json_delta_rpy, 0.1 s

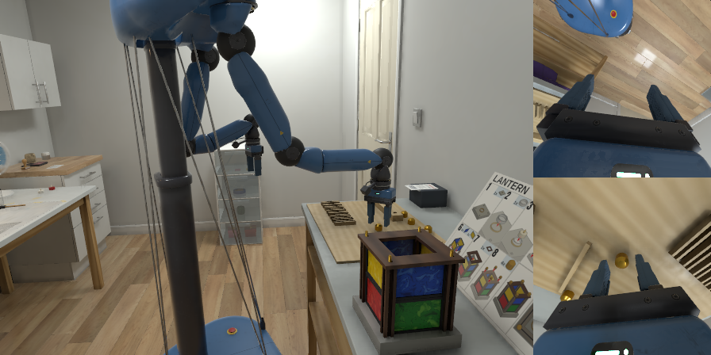R 533 -313 42, -1 0 -100, -50 87 1, 46. L 271 244 148, 0 0 -100, 0 100 0, 94. Base. Camera -248 -1283 512, 34 91 -24, 93 -36 -5

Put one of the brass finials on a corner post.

{"right": {"position": {"x": -0.2, "y": 0.3, "z": -6.3}}}
